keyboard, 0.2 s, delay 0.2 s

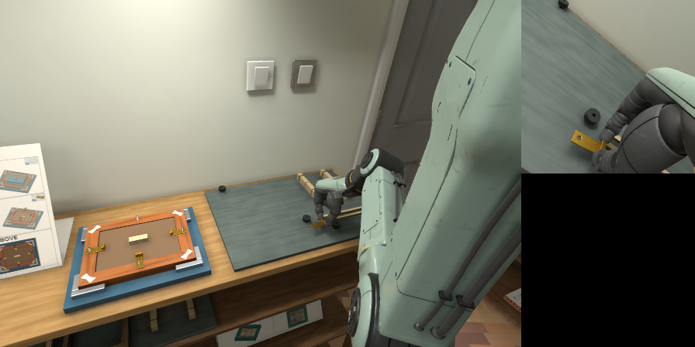R 208 528 635, 0 100 0, -39 0 92, 2, tips 19 41 148, 21 70 150, 8 54 77, -13 50 68. Base. Camera 588, 3 52 85, 100 -5 0

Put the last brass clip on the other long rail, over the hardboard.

> a24 r1 s3 e8 j1 x2
